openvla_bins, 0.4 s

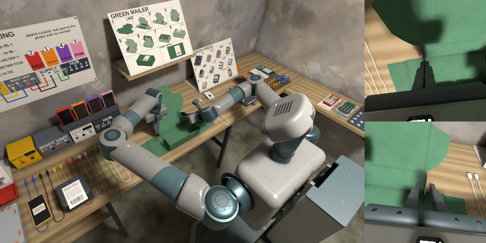R 20 -29 1299, -47 3 88, 80 -42 44, 30. L -149 57 1195, -3 70 71, 80 -41 44, 2. Base. Camera 951, 2 -70 -71

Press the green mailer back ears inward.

154 105 90 77 127 113 48 135 137 125 172 104 152 0 128 128 128
